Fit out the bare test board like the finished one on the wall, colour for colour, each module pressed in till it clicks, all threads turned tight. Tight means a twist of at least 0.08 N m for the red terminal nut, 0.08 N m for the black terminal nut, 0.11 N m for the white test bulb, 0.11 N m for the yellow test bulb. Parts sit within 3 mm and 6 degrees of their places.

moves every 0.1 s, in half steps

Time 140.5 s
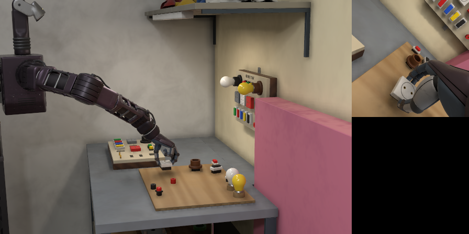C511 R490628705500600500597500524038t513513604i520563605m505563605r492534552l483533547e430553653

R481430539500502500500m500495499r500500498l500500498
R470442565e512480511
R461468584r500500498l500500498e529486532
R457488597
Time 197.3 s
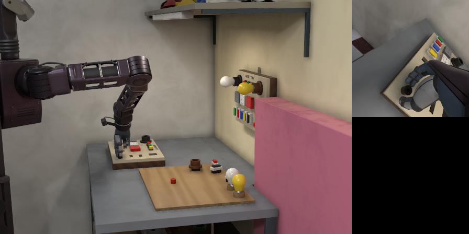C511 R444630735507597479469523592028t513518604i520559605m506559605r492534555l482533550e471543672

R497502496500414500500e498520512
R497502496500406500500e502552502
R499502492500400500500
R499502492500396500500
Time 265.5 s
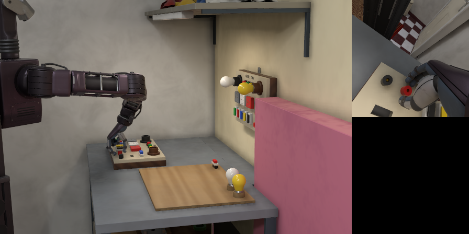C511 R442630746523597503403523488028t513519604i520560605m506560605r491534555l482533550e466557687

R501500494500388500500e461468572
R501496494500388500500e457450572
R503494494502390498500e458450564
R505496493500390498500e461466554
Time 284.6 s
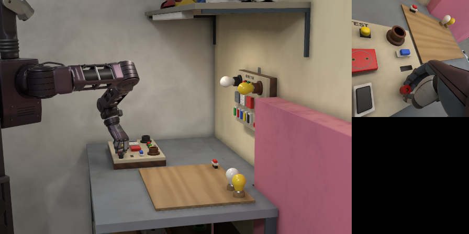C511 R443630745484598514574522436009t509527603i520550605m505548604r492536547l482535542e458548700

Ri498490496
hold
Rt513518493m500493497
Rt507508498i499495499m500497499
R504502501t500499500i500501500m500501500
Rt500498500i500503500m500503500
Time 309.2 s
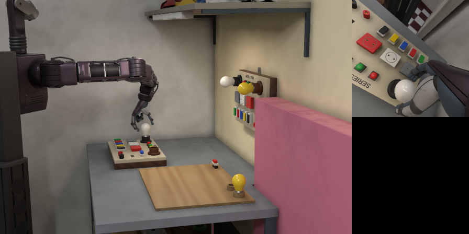C511 R465615803537593505408537489057t512504605i520574606m506574605r491534555l482532550e460547745

hold
R498498498
hold
hold
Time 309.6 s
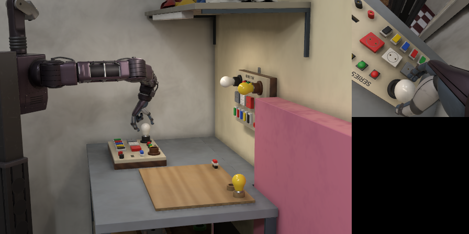C511 R465615803537593506408537487057t512504605i520574606m506574605r491534555l482532550e460547745

R498500500498504498500t500512500i500489500m500488500
R498500500498506498500
R498500498498508500500t500511500i500490500m500490500
R498498498500508500500t500501500i500501500m499500500
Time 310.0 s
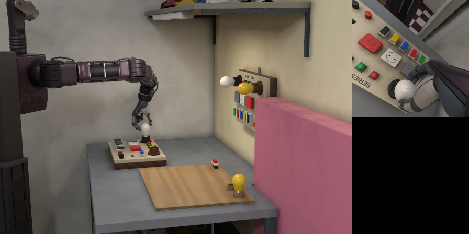C511 R465615803537593503408537490039t512514605i520565606m506565606r491534555l482532550e460547745

R498498500500508500500t501507499i499498499m499497499r500500498l500501498
R498498500500512500500t502514497i499495499m500494498l501500498
R498500502500528500500t502514497i499493499m500492498r500500497l501500498
R496502503502548498500t502517496i499489498m500488497l501500498
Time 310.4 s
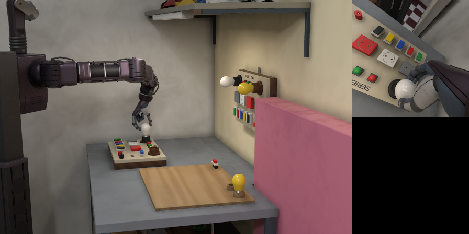C511 R465615803538593497407538504037t513516604i520566605m505565605r492534553l483533548e460547745

R497504505502576498500r500500498
R499506504500598500500r500500498l500500498
R503506506500608500500t501518496i499491499m500491498r500500498l500500498
R505506503500612500500i499492499r500500498
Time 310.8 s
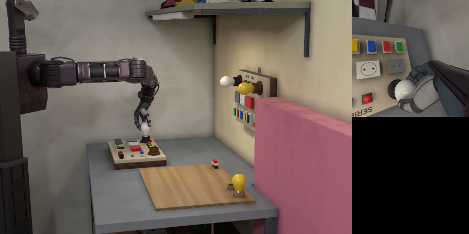C511 R465616804528592474431538562037t512514604i520563605m505563605r492533550l482533545e462547741

R504504501502612498500
R506504501502612500500t502519496r500501498l500501498
R506506499500612500500
R506506497500612500500
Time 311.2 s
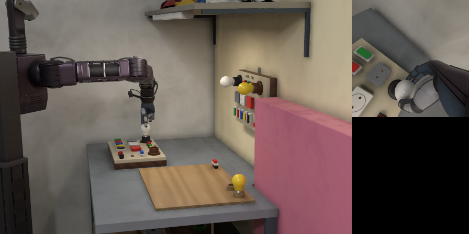C511 R466616804502593462496538593037t512514604i520564605m505564605r492534548l482534544e463546737

R505506495500612498500e498464500
R505504495500614498500r500501499l500501499
R503504494500614500500
R503506492500612500500
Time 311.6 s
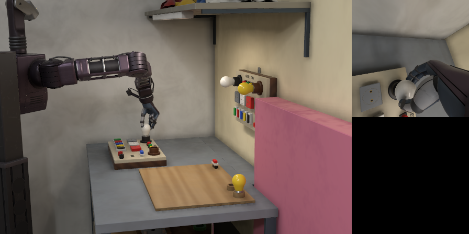C511 R466616804474593473564537567037t511515604i520564605m505564605r492535547l482535543e462541737

R503506492500610500500e496492515
R499504490498612498500e494492519
R497504490498612498500e494496519
R497506490500612500500e493494523
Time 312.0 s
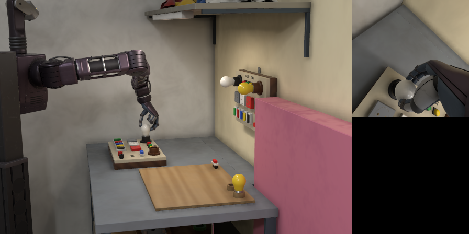C511 R467616803463593500593537501036t512515604i520564605m505564605r492535547l482535543e461539740

R495506491500612500500e492496527
R493504491498612500500e491498525
R491506493498610500500e492504527
R491506495498604500500e491502525
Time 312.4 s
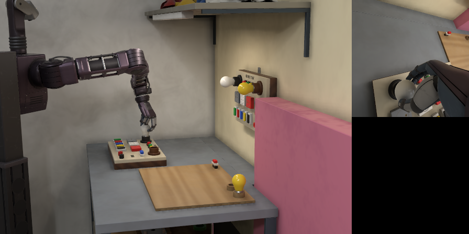C511 R466616803474593527566537434036t512515604i520564605m505564605r492535547l482535543e460538745

R492504497498568500500e493498519
hold
hold
hold
R496504501498496500500t502514498i499494500m500493499r500501500
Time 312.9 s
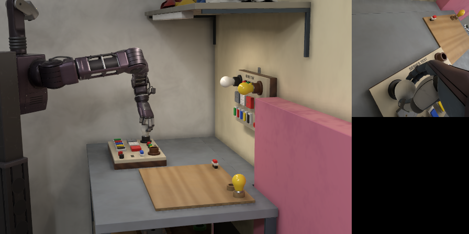C511 R466616803480593531551537422037t512515604i520564605m505564605r492535547l482535543e459538747

R496504501498488500500t501505500i500498500m500498500
R498504502500470500500t500499500i500501500m500501500r500499500
R499502504500450500500t499497500i500503500m500503500r500499500
R501498504500422500500t499495500i500505500m500505500
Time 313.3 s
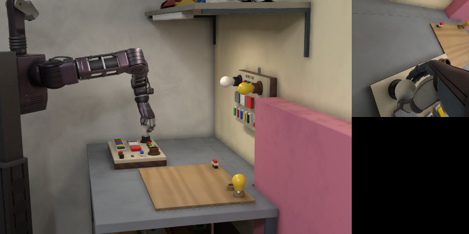C511 R466617803475593527565537433040t513513604i520566605m505566605r492535547l482535543e459538746

R501492506498400500500t499491500i500510500m500510500r500500503l500499501e506492481
R501492506498390500500t500493500i500507500m500508500r500499503l500499504e505488479
R499494506500390500500m500504500r500499506l500499503
R497498505500390500500l501499505e512518468
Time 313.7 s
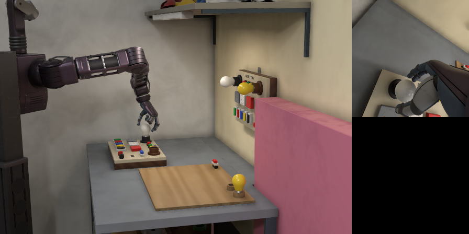C511 R466616803463593502593537495057t512505604i520574605m505574605r492534551l482534545e461537742

R497500505500390500500
R495500505500390500500r500500502l500500503
R493498505500390500500
R493498505500390500500l500500501
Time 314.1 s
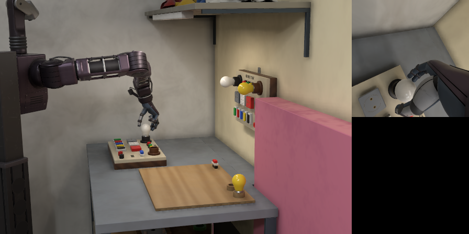C511 R466616804472593475569537562057t512504604i520574605m505574605r492534555l482533549e462540737

R492500503500390500500r500500501e502508498
R492500501498390500500
R490498501500390500500
R490498499500388500500
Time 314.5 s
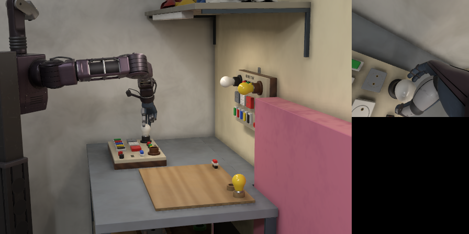C511 R466616804498592462505538592057t512504604i520574605m505574605r492534555l482533550e462543737

R492500497500388500500
R492500497500388500500
R491500495500388500500e496510519
R491498495500388498500e495500523
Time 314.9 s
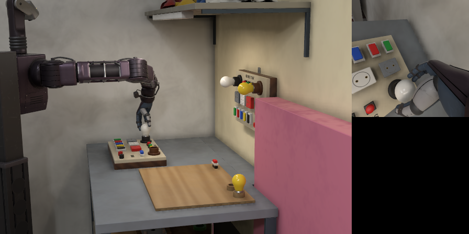C511 R465616804525593472438538569057t512504604i520574605m505574605r492534556l482533550e462546739

R493498493500388498500
R495500493498388500500e493504523
R497500492498396500500
R497498496500434500500
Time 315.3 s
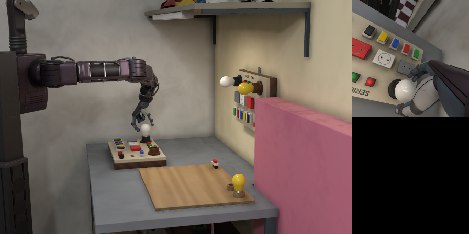C511 R465616803538593498408538505057t512504604i520574605m505574605r492534556l482533550e461547744

R498498498500474500500
hold
hold
R498498498500504498500t500507500i500495500m500494500
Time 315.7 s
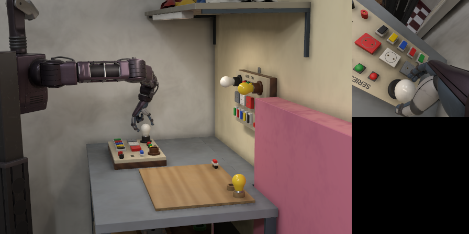C511 R465616803537593502408538494057t512504604i520574605m505574605r492534556l482533550e460547745

R498498498502506500500t500513500i500489500m500488500
R498498500502508500500i500489500m500488500
R498498500500510500500t500503500i500499500m500499500
R498498500500510500500t501507499i499498499m500498499r500500498l500500499
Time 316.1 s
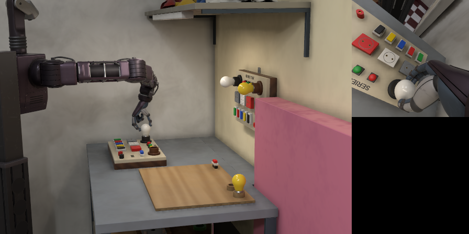C511 R465616803538593500407538499039t512514605i520566606m505566606r492534556l482533550e461547744

R498498500500512500500t501514498i499495499m500494498l501500498
R498500500500526500500t502515497i499492499m500492498r500500497
R498502502500548498500t502517497i499490499m500489498l501500498
R499504504500578498500i499490499r500500498l500500498
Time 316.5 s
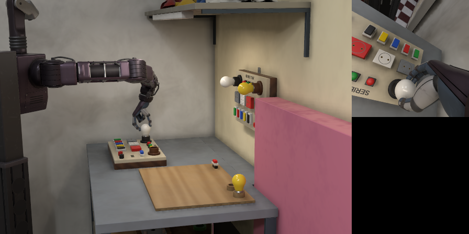C511 R465616803537593493409538517037t512516604i520565605m506566605r492534553l483533548e461547743

R501506506502600500500r500500498l500500498
R503506506502610500500t502518496r500500498l500500498
R505506503500614500500
R506506501500616500500r500500498l500500498
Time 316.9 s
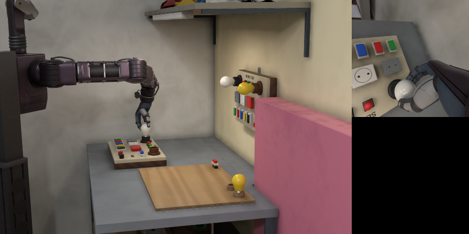C511 R465616804523592470445538574036t512515605i520564605m506564605r492533550l482533545e462547739

R506506501502618500500
R506506499502614500500
R506506497500614500500r499501499l500501499
R505506495500616500500
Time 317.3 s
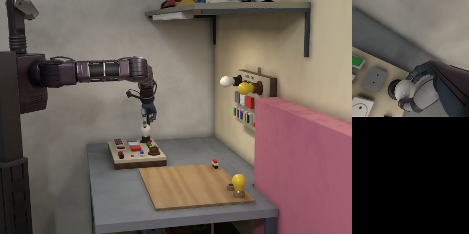C511 R466616804494593463517537591036t512515605i520564605m506564605r492534549l482533544e463545736

R505506493500616500500e495464511
R503506492500614500500
R503506492500616500500r500501499l500501499
R501506490500616500500
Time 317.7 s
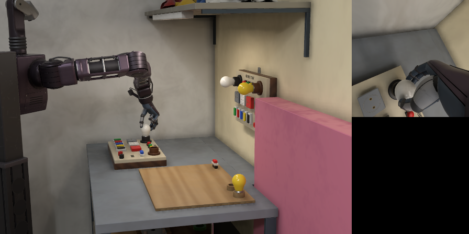C511 R466616804468593481579537549036t512515604i520564605m506564605r491534548l482534543e462540737

R499506490500614500500
R497506490498616500500e493498525
R495506491498616500500e492496529
R493506491498616500500e492498527
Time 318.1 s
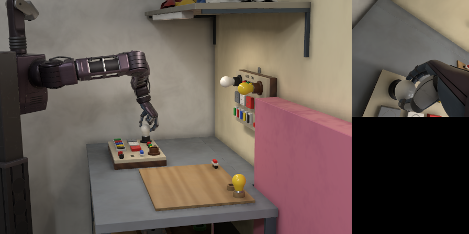C511 R467616803464593510590537477036t511515604i520564605m506564605r492535547l482535543e461540741

R493506491498608500500e490494530
R493506493498570500500t507519496m499490498r500501499e491490523
R495504497498530500500
Rt511519496
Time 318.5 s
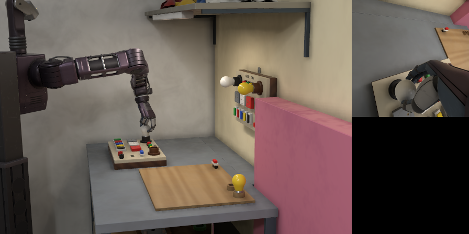C511 R466617803474593527567538436036t507516604i521564605m506565605r492536547l482535542e460538745

R496504499
Rt509514498i498494499m499493498
R496502499t503505500i499498500m500497500
R498496498t499499500i500501500m500501500
R499476496498498498500t499497500i500503500m500503500
R507456489497492496500t499495500i500505500m500505500e500468486
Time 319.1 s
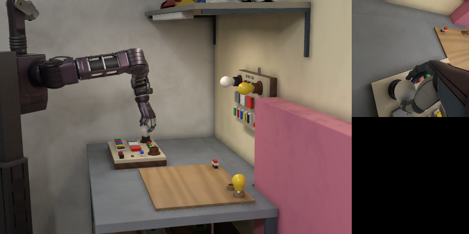C511 R467615803474593526567537436040t507514604i521566605m506566606r492536547l482535542e460537745

R525456464497484494500t502491500i499508500m500508500r500499503l501498502e505462465
R548474439497476492500t504493500i499506500m499506500l500498504e512476442
R562490425497474490500t504496500m499503500r500499506l500499503
R568496422496474488500t503499500r500499503l500500505
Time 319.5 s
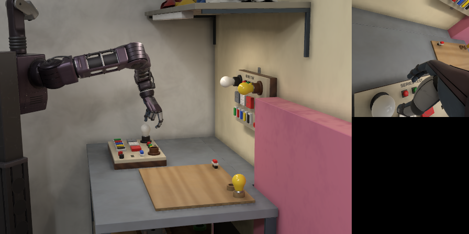C511 R476609792475595521578532446055t510506604i520573605m505573606r492535550l482533546e462532734

R568498422496474488500t502500500
R566498422496472488500r500500502
R566498420494472489500
R566498422496474488500r500500502l500500501e500536413
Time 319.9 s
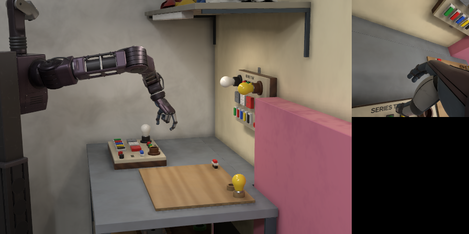C511 R490609775479597513589524462055t512506604i520573605m505573606r492534553l482533549e463535717

R566498422497474490500r500500502e497544416
R568500420496474488500e491542418
R568498420496474488500e486534423
R566498420496474488500e485532431
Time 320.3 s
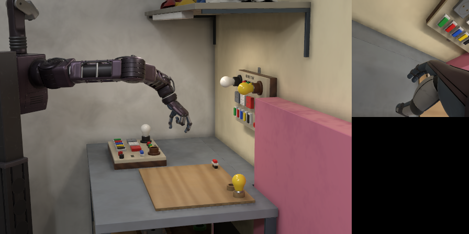C511 R505609759484598508596517479055t512506604i520573605m505573606r492534555l482533550e462543700

R566498420496472488500
R568498422496472488500
R568498422496474488500
R566500422496474488500
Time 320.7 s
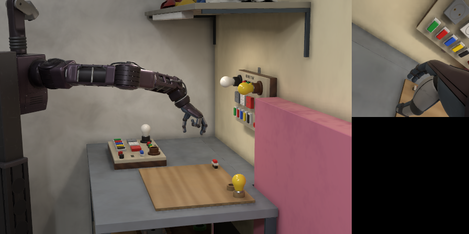C511 R520609742491600503600509498055t512506604i520573605m505573606r492534555l482533550e458548689

R564506423496474488500
R563518427497474490500
R554540436499476490500
R545558447499480492500
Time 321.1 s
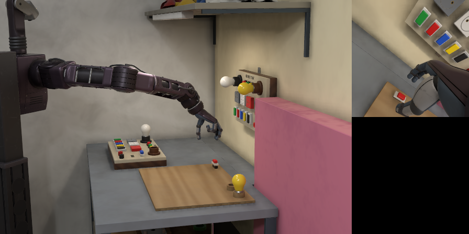C511 R533613726497600500599503516055t512506604i520573605m505573606r492534555l482533550e457549686

R530562466499486494500
R517550479499492494500
R505530491499496496500
hold
